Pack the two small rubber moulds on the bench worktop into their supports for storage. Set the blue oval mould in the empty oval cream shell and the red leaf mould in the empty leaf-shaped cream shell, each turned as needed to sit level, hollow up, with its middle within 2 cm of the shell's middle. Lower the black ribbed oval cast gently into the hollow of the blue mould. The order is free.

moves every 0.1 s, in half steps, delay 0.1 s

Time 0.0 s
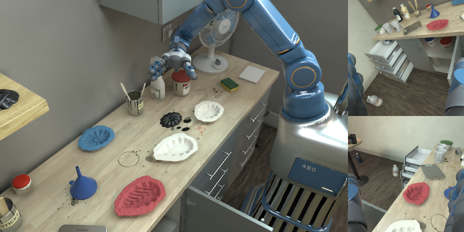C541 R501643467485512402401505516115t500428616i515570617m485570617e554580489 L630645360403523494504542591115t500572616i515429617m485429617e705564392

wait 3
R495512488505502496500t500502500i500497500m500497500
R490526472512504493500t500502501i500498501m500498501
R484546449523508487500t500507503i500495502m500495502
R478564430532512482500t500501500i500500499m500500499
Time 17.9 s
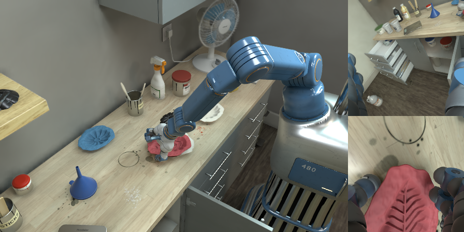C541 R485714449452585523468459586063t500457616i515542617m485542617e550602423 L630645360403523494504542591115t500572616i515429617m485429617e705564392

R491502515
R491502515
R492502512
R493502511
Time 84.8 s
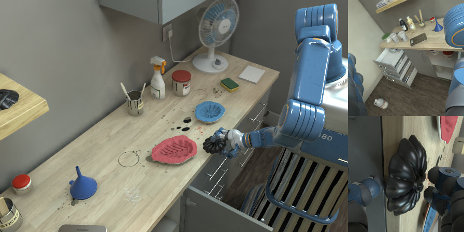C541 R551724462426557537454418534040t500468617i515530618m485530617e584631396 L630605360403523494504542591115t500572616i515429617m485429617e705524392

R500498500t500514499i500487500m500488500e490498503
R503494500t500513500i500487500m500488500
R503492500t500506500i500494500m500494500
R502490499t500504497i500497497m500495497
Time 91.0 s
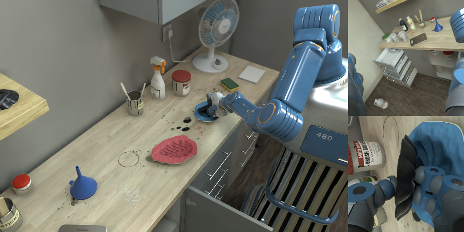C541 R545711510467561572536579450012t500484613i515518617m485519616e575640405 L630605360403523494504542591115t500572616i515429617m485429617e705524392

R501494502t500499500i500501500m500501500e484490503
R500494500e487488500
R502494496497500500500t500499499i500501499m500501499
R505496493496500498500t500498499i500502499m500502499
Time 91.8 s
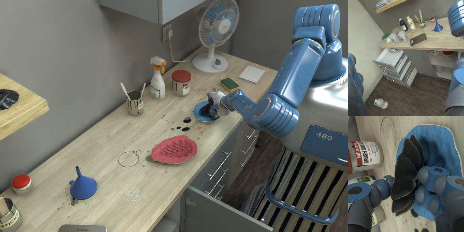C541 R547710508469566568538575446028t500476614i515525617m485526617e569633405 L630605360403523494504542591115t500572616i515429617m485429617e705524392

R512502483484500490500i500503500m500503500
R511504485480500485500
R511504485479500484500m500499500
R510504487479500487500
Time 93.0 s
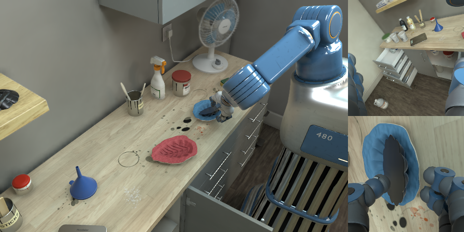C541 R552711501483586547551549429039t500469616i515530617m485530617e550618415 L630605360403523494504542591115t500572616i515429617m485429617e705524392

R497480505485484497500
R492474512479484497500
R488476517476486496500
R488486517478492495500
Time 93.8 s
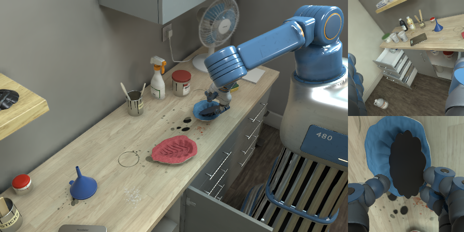C541 R548707507483595526561530427039t500469616i515530617m485530617e537613431 L630605360403523494504542591115t500572616i515429617m485429617e705524392

R497514505
R498516504
R499514506
R498512507
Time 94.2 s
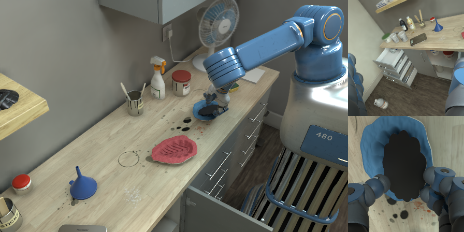C541 R548710508483595526561531427039t500469616i515530617m485530617e537615433 L630605360403523494504542591115t500572616i515429617m485429617e705524392

R497512505
R497512505
R496512508
R495510507
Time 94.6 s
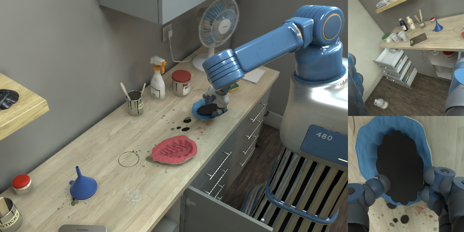C541 R547713509483595526561531427039t500469616i515530617m485530617e537617434 L630605360403523494504542591115t500572616i515429617m485429617e705524392

R497506505
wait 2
R500500500
hold
Rt500497500i500503500m500503500
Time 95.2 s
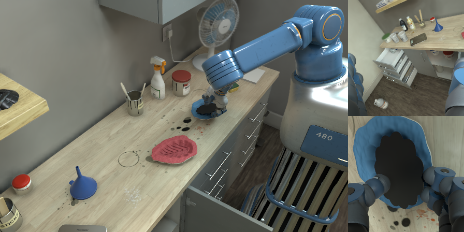C541 R546714510483595526561531427039t500468616i515530617m485530617e537618435 L630605360403523494504542591115t500572616i515429617m485429617e705524392

R503498497t500491500i500508500m500508500
R506492495t500486500i500514500m500514500
R506484495499500498500t500483500i500517500m500518500
R503478497496500495500t500481500i500519500m500519500
R497480505491500492500t500480500i500520500m500520500
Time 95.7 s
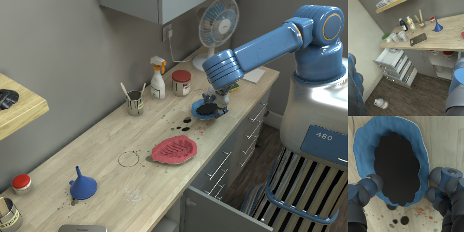C541 R547711509484596524562529427071t500452616i515546618m485546618e536615435 L630605360403523494504542591115t500572616i515429617m485429617e705524392

R492484512485500489500t500481500i500518500m500517500
R487490516482500484500t500482499i500517500m500516500
R484494516480500483500t500488499i500511500m500511500
R484500518480500483500
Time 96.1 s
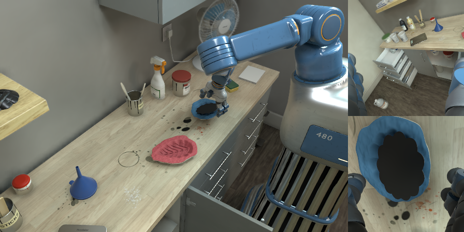C541 R545709511493599514564515424109t500432617i515565618m485564618e530607447 L630605360403523494504542591115t500572616i515429617m485429617e705524392

R483506520482500481500i500504499m500505499
R481510521482500481500t500499500
R482512522480498483500
R486514517483498486500m500501500
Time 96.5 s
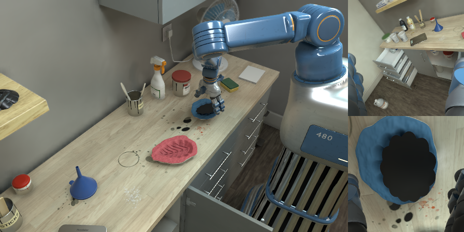C541 R541710515507600500564495424115t500428616i515570617m485570617e528605460 L630605360403523494504542591115t500572616i515429617m485429617e705524392

R492516512487500487500i500501500
R495518507491500492500
R498518504493500495500
R501514502
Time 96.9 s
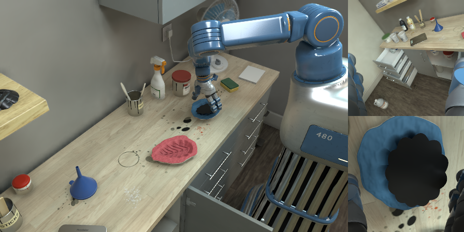C541 R539715518515598490564482425115t500428616i515571617m485571617e528610466 L630605360403523494504542591115t500572616i515429617m485429617e705524392

R500510500
hold
hold
hold
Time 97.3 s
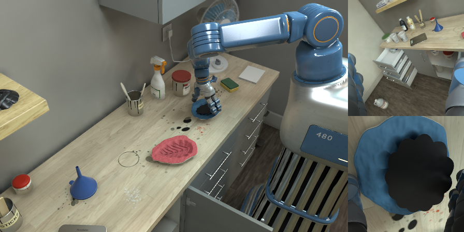C541 R539716518515598489564482425115t500428616i515571617m485571617e528611466 L630605360403523494504542591115t500572616i515429617m485429617e705524392

R500500500501500502500t500504500i500495500m500495500
R500502500t500505500
R502504499505500503500t500505500i500495500m500495500
R502504499507500505500t500499500i500496500m500501500
R502504499507500505500t500502501i500499501m500499501
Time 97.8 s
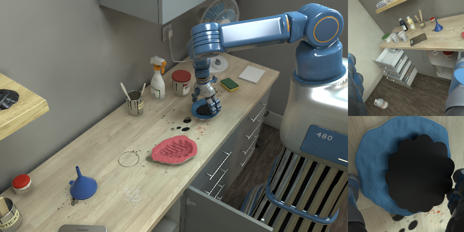C541 R540717518513599493564486425112t500432616i515566617m485567617e528611465 L630605360403523494504542591115t500572616i515429617m485429617e705524392

R500504500507500505500t500505502i500498501m500497501
R502504499505500503500t500508503i500497502m500494502
R502504499504500505500i500496501
Ri500496501m500495501
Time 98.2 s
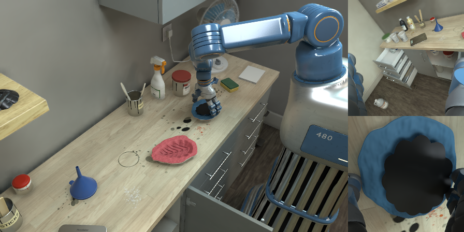C541 R540717517509600497565491424106t500436618i515564619m485564619e528611463 L630605360403523494504542591115t500572616i515429617m485429617e705524392

Rm500496501
hold
hold
Ri500498501
hold
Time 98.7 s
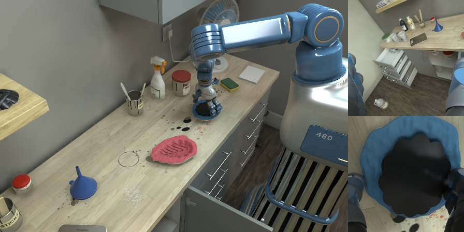C541 R540717517509600497565492424104t500436618i515563619m485563619e528610463 L630605360403523494504542591115t500572616i515429617m485429617e705524392

hold
hold
Ri500498500
Rt500502500
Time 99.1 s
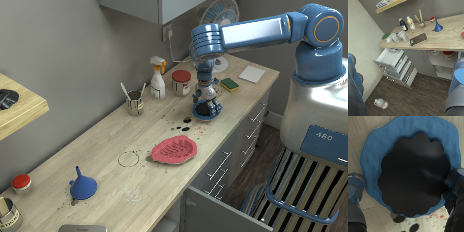C541 R540718517509600497565492424103t500437618i515562619m485563619e528610463 L630605360403523494504542591115t500572616i515429617m485429617e705524392

Ri500498500
hold
Rt500502500
Rt500503500i500498500m500497500
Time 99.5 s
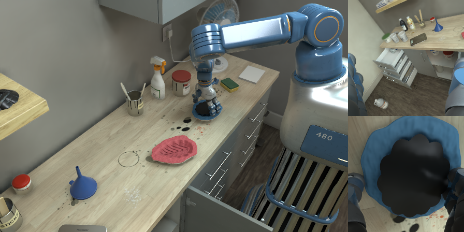C541 R540718517509600497565492424102t500437618i515562619m485562619e528611463 L630605360403523494504542591115t500572616i515429617m485429617e705524392

hold
Ri500497500
Rt500503500m500497500
Rt500504501i500496501
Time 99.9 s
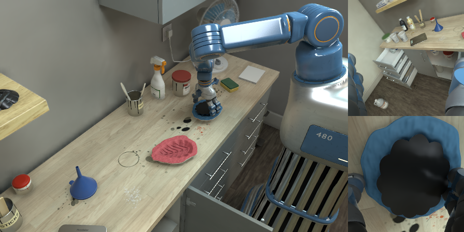C541 R540718517509600497565492424101t500438617i515561618m485561619e528611463 L630605360403523494504542591115t500572616i515429617m485429617e705524392

hold
Rt500502500i500499500m500499500
Rt500499500i500501500m500501500
Rt500498500
Rt500498500i500502500m500502500
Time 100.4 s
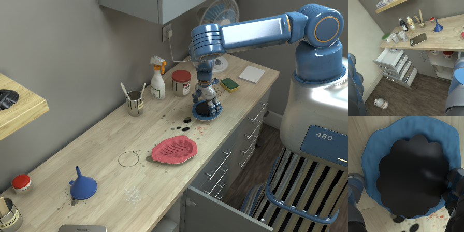C541 R540718517509600497565492424103t500436617i515562618m485562618e528611463 L630605360403523494504542591115t500572616i515429617m485429617e705524392

Rt500497500i500503500m500503500
Rt500496500i500505500m500505500
Rt500494499i500505500m500505500
Rt500495499i500505499m500505499
